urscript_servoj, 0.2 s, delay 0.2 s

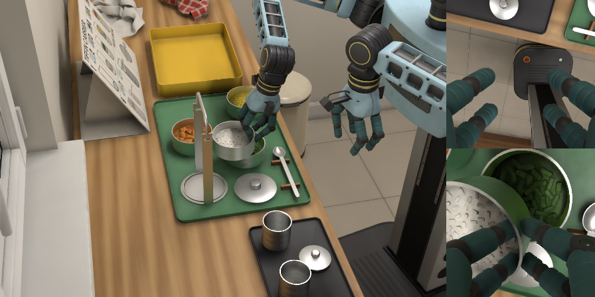R joints 108 47 -113 122 -100 73 85, 446 -156 104, 25 -3 -97, -96 15 -25, 0, tips 18 -6 130, 19 6 130, -19 6 130, -19 -7 130. L joints 131 49 -100 114 -58 98 -25, 375 166 304, 0 0 -100, 0 -100 0, 43, tips 19 30 131, 19 -30 131, -19 -30 131, -19 30 131. Torso joints 632. Base. Camera 1036 994 1151, -31 -70 -65, -91 40 0
servoj([1.8848, 0.8223, -1.9771, 2.1318, -1.7450, 1.2760, 1.4852]) # right
rq_move(255) # right
set_thumb([0.018, -0.006, 0.130]) # right
set_index([0.019, 0.006, 0.130]) # right
set_middle([-0.019, 0.006, 0.130]) # right
set_ring([-0.019, -0.007, 0.130]) # right
servoj([2.2824, 0.8620, -1.7508, 1.9962, -1.0040, 1.7183, -0.4362]) # left
rq_move(156) # left
set_thumb([0.019, 0.030, 0.131]) # left
set_index([0.019, -0.030, 0.131]) # left
set_middle([-0.019, -0.030, 0.131]) # left
set_ring([-0.019, 0.030, 0.131]) # left
set_torso([0.632])
set_base([0.000, 0.000, 0.0000])

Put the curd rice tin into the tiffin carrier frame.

servoj([1.7900, 0.5432, -1.9540, 1.8727, -1.7554, 1.2159, 1.5111]) # right
set_thumb([0.019, 0.015, 0.118]) # right
set_index([0.019, -0.026, 0.106]) # right
set_middle([-0.020, -0.026, 0.107]) # right
set_ring([-0.019, 0.026, 0.106]) # right
servoj([2.2802, 0.8616, -1.7519, 1.9968, -1.0053, 1.7154, -0.4360]) # left
rq_move(155) # left
set_index([0.019, -0.030, 0.132]) # left
set_middle([-0.019, -0.030, 0.132]) # left
set_ring([-0.019, 0.030, 0.132]) # left
set_torso([0.633])
